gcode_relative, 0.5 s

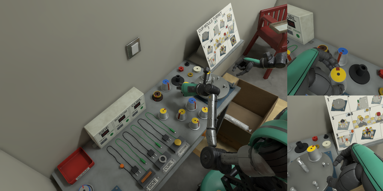R 448 -221 130, 25 66 -71, 94 -35 0, 15, tips 15 25 124, 15 68 125, 6 43 74, -10 40 66, -21 39 59. L 580 59 100, 57 -42 -71, -60 -80 0, 35, tips 14 -18 124, 24 -67 125, 6 -70 125, -10 -41 59, -21 -40 54. Base. Camera 49 647 1000, 55 -30 -78, -58 -81 -10

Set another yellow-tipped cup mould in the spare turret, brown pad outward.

T2 G91 G1 X-13.8 Y-86.3 Z22.9 A-0.2 B0.0 C-1.3 S20.8
T2 M100 (ring) 0.1 -0.9 -1.5
T2 M100 (little) -0.4 -1.0 -2.3
